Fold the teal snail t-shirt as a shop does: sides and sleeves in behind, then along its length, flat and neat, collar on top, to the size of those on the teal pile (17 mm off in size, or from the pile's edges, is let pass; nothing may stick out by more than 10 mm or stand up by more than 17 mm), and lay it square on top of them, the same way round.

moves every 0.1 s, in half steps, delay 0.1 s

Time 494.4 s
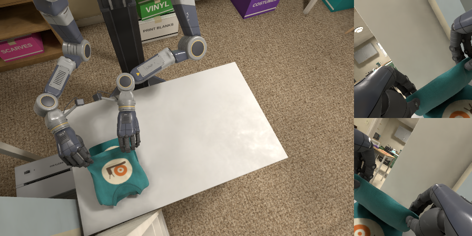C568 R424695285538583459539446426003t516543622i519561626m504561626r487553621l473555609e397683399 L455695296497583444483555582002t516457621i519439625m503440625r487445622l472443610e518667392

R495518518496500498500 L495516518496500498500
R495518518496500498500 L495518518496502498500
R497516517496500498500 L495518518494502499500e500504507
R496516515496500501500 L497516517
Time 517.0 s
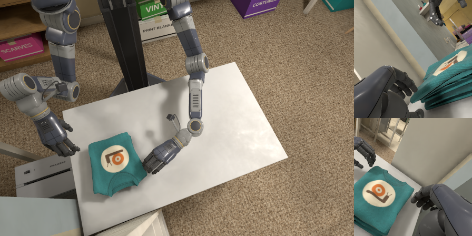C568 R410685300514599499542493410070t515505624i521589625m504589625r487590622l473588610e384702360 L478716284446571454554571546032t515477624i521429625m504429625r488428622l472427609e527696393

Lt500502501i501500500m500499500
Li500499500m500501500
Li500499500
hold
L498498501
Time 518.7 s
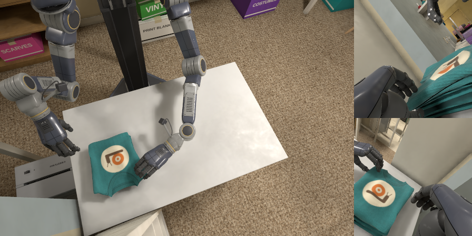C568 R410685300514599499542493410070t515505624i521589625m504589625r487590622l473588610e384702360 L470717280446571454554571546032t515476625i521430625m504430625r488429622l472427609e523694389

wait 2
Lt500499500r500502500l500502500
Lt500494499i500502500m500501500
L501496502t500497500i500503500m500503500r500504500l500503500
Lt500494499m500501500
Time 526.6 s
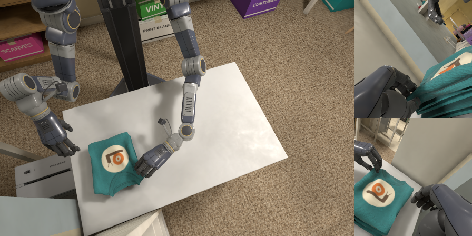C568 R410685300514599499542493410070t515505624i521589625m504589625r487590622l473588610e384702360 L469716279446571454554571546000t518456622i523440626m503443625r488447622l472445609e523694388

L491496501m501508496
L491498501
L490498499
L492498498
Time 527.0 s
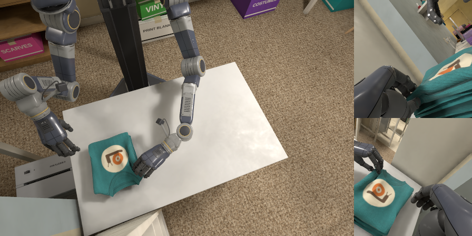C568 R410685300514599499542493410070t515505624i521589625m504589625r487590622l473588610e384702360 L467716279446571454554571546000t518456622i523440626m504443625r488448622l472445609e522694388

L490498499
L490498499
L491498501
L494498502
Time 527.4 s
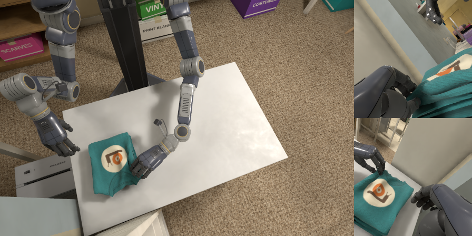C568 R410685300514599499542493410070t515505624i521589625m504589625r487590622l473588610e384702360 L465716278446571454554571546000t518456622i523440626m504443625r488448622l472445609e521693387

L494498502
hold
L497498502
hold
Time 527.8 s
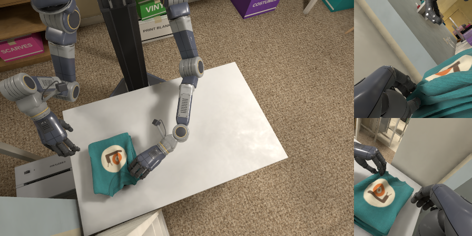C568 R410685300514599499542493410070t515505624i521589625m504589625r487590622l473588610e384702360 L463716278446571454554571546000t518456622i523440626m504443625r488448622l472445609e520693386

hold
hold
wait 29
R504498502501494502500
R507498503501488504500
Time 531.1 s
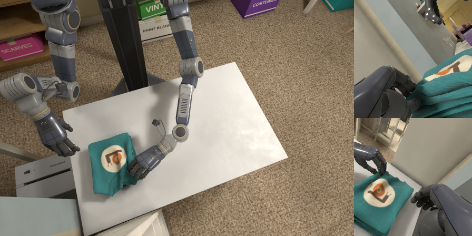C568 R410685300514599500543494410070t515505624i521589625m504589625r487590622l473588610e384702360 L463716278446571454554571546000t518456622i523440626m504443625r488448622l472445609e520693386

R511500502502482506500
R513500501503478508500
R513500501501474509500
R514500500499472510500e485484484
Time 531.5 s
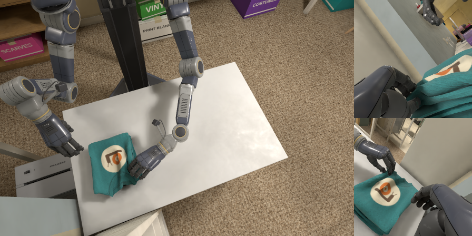C568 R413685300509600503556498417070t515505624i521589625m504589625r487590622l473588610e384700358 L463716278446571454554571546000t518456622i523440626m504443625r488448622l472445609e520693386

R518502498502470511500e475480483
R518504498502470511500e473476482
R521506498502468511500e475476483
R522508497501468512500e476476482
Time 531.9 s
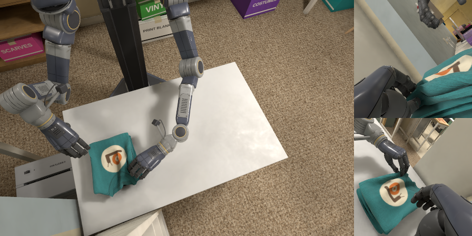C568 R416687299499600505574504433070t515505624i521589625m504589625r487590622l473588610e379696354 L463716278446571454554571546000t518456622i523440626m504443625r488448622l472445609e520693386

R524508496501470512500e479474483
R524510496501470509500e481472482
R526512495501470509500e482472481
R527514494501472509500e487472480
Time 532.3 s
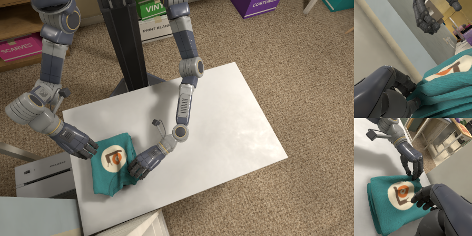C568 R421689298489599505587512453070t515505624i521589625m504589625r487590622l473588610e374690350 L463716278446571454554571546000t518456622i523440626m504443625r488448622l472445609e520693386

R528514496501476509500e491472479
R530516495500478507500e501478483
R529518493502480506500
R528518491502482506500
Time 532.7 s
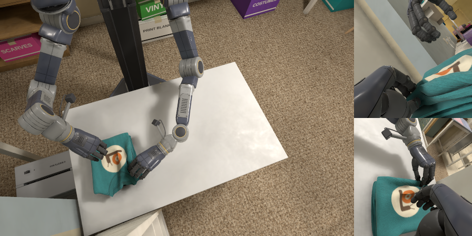C568 R427693296482598503594518470070t515505624i521589625m504589625r487590622l473588610e372685346 L463715278446571454554571546000t518456622i523440626m504443625r488448622l472445609e520693386

R528518491501486504500
R528520491499490503500
R526520492499492503500
R526518492499494503500
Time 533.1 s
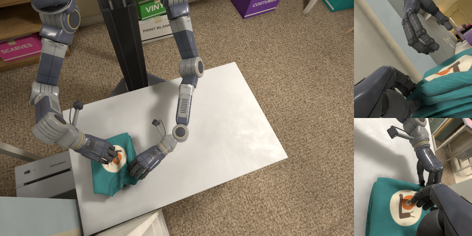C568 R433698293478598502596522480070t515505624i521589625m504589625r487590622l473588610e376683343 L463716278446571454554571546000t518456622i523440626m504443625r488448622l472445609e520693386

R528518491
R529520490
R529524490
R524526489
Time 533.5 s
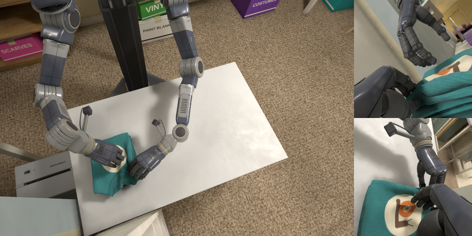C568 R439702291477597502596523482070t515505624i521589625m504589625r487590622l473588610e380683341 L463716278446571454554571546000t518456622i523440626m504443625r488448622l472445609e520693386

R518526491
R513526494
R508524497
R503520498
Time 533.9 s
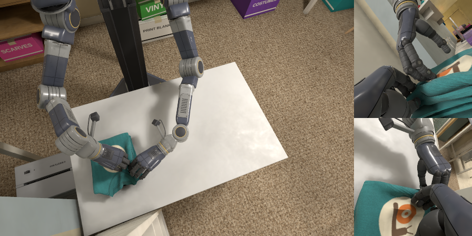C568 R443709288477597502596523482070t515505624i521589625m504589625r487590622l473588610e383684341 L463716278446571454554571546000t518456622i523440626m504443625r488448622l472445609e520693386

R502518499
R501516502 Lt501478489i497518493m501507497
R500510500 Lt501480490i497517493
Lt500487495i498513496m500505498
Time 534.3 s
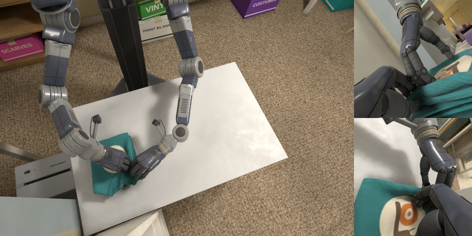C568 R443712288478597501596522482069t515505624i521589625m504589625r487590622l473588610e383686343 L463716278446571454553571546000t517456622i522440626m504443625r488448622l472445609e520693386

R497498499m500501501r501500500 Lt499491497i499511497m500503499
R494498499
R492500498 Lm500504498r500501500l500501500
R491500497
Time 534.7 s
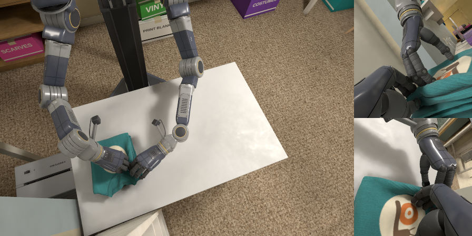C568 R442713287478597501596522482070t515505624i521589625m504590626r488590622l473588610e383686343 L463716278446571454554571546001t517457623i522441626m504443625r488448622l472445609e520693386

R489498498 Lt500489496
R488498496r499500500 Li499511496
R488498496 Lt500488496
R487498494m499500499 Lt500487495
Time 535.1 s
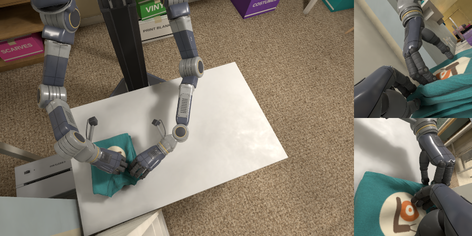C568 R440713286478597501596522482070t515505624i521590625m504590626r488590622l473588610e382686343 L463716278446571454554571546000t517457623i522441626m504443625r488448622l472446609e520693386

R484498494 Li499512496m501505499
R484500494 Lt500486494i499513495m501505498
R485498496 Lt500485494
R485498496 Lm500506497l500501500
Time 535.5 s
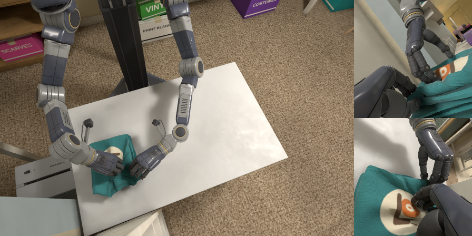C568 R436713284478597502596522482070t515504624i521590625m503590625r487590622l473588610e381685343 L463716278446571454554571546000t517457623i522441626m504443625r488448622l472446609e520693386

R484498494 Lt500484493i499514495
R484498494m501500500 Lt501483493
R484498494 Lt501483492
R484498494 Lt501482492i498515494
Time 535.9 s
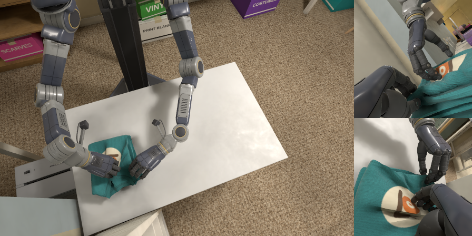C568 R433712282478597502596522482070t515504624i521590625m504590625r487590622l473588610e380685343 L463716278446571454554571546000t517457623i522441626m504443625r488448622l472447609e520693386

R484500494m500499501r500499500 Lr500501500
R485500496 Lt501481491i498516494m501507497
R488498496m500498501
R488498496 Lt501480491
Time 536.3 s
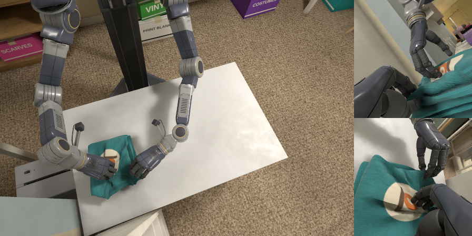C568 R429712281478597501596522482071t515504624i521590625m504591626r487590622l473588610e379684343 L463716278446571454554571546000t517457623i521441626m504444625r488449622l472447609e520693386

R488500496 Lt501479490i499517493
R491500497m499497500
R492500498m499497499 Lt501478489i498518493
R492500498r501499500 Lm500508496
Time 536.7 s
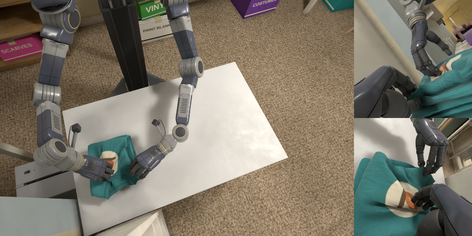C568 R427712279478597501596522482071t515504624i521590625m504590626r487590622l473588610e378683342 L463716278446571454554571546000t517457623i522441626m504443625r488449622l472447609e520693386

Lt501477489
R498500501i499499500 Li499519492
Lt502476488
Rr499500500 Li499520492m501508496
Ri500498500 Lt502475487
Rm500499500 Lt502474487m501509496
Lt503474486
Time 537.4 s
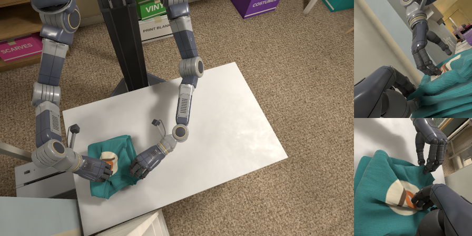C568 R426712279478597501596522482070t515504624i521589625m504589625r487590622l473588610e378683342 L463716278446571454554571546000t516456623i519440626m504444625r488449622l472447609e520693386

Lt503473486i501521491m500509496
hold
hold
Rm500499501r500501500
hold
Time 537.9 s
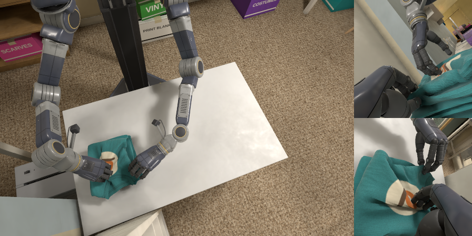C568 R426712279478597501596522482070t515504624i521589625m504589626r488590622l473588610e378683342 L463716278446571454554571546000t519456623i525441626m504445625r488449622l472447609e520693386

hold
Rm500499500
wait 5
Ri501499501m500500499
hold
Ri501499500
Rr500499500
Rm500499501
Ri500499500
hold
Ri499499500
hold
R501500504e495494496
R502500506
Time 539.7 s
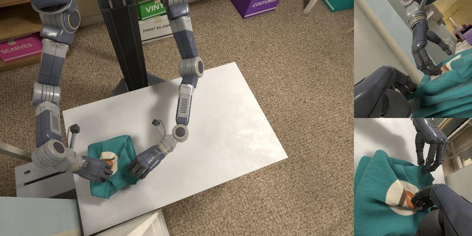C568 R426712279478597501596522482070t515504624i521589625m504589625r488590622l473588609e378683342 L463716278446571454554571546000t519456623i525441626m504445625r488449622l472447609e520693386

R503498508m499500500
R507500510
R508500512
R509500513i501500500
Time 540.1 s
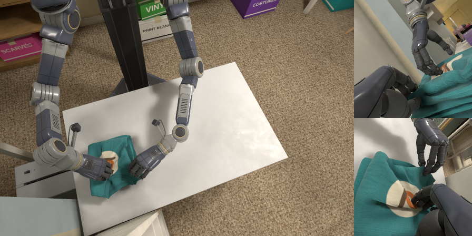C568 R427712280478597501596522481069t515504624i521588625m503589625r488590622l473588609e377683343 L463716278446571454554571546000t519456623i525441626m504445625r488449622l472447609e520693386

R509500513
R509498513i500501500m501500500
R509498513i500501500
R509498513
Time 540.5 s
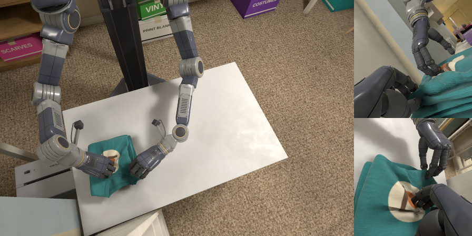C568 R429712283477597501596522481070t515504624i521589625m504589625r488590622l473588609e377685344 L463716278446571454554571546000t519456623i525441626m504445625r488449622l472447609e520693386

R509498513
R508500512
R505500511
R504498509
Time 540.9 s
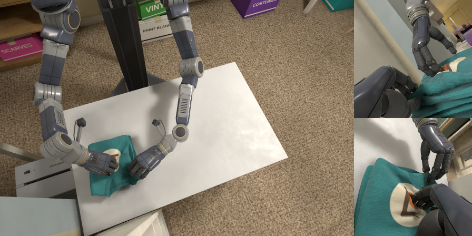C568 R430713285477597502596522481070t515504624i521589625m504589625r488590622l473588609e377686344 L463716278446571454554571546000t519456623i525441626m504445625r488449622l472447609e520693386

R503498505
hold
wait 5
R501498504 L499496503t500475487i495519492
L498494501t498487494i496512495m500503498r500496500l500497500
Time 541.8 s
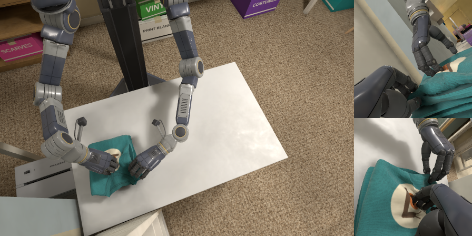C568 R431712286477597502596522482070t515504624i521589625m504589625r488590622l473588609e377686345 L463716278446571454554571546000t519456623i525441626m504445625r488449622l472447609e520693386

R500500507 Lt497503500i498503498m500497500r500493500l500493500
R500500507 L498496501t498509501i500500499m500495501r500493499l500494500
R498498508 L498496501t497513502i500497500m500492501r500492499l500492500
R498498508 L498494501t498512501i500497500m500495501r500495500
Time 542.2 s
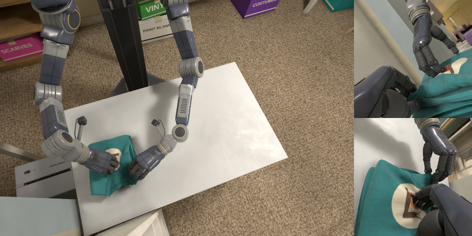C568 R431713286477597501596522482070t515504624i521589625m504589625r488590622l473588609e377687345 L462715277446571454554571546003t516460623i521441625m504443625r488444622l472442609e520693386

R498498508 L498494501i500496500m500495500r500494500l501493500
L498496501t500503500
R499500506 L498496501t500502500i500496500m500497500r500496500l500496500
R499500506 L498494501t500502500i500496500m500496500r500496500l500496500
